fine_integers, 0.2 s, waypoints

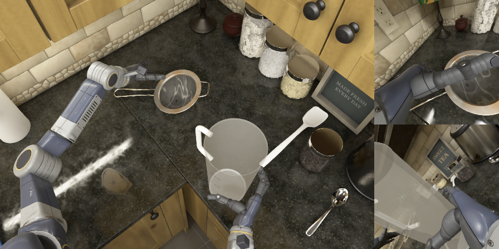R 563 158 1016, 17 98 -4, 99 -17 0, 96, tips 15 -36 106, 21 130 107, 4 130 108, -13 131 104, -31 125 84. L 566 601 976, 21 -27 -94, -68 -73 6, 96, tips 122 -2 32, 21 -106 124, 4 -153 102, -17 -145 97, -39 -125 83. Camera 290 -41 1913, 27 41 -87, 79 -61 -4
56321,15843,101579,-13686,-11527,-13077,9600,1495,-3603,10600,2108,12970,10714,377,13044,10812,-1270,13061,10424,-3081,12470,8367,56554,60074,97555,27307,-10668,4378,9600,12218,-210,3237,2112,-10588,12416,445,-15320,10183,-1735,-14456,9741,-3884,-12508,8287

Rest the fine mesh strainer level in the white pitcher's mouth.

56340,15820,101570,-13704,-11575,-13070,9600,1489,-3599,10597,2102,12972,10709,383,13068,10749,-1262,13129,10487,-3073,12524,8398,56686,61260,98280,25133,-12395,5537,9600,12217,-205,3269,2112,-10564,12424,445,-15347,10151,-1731,-14467,9729,-3896,-12434,8349
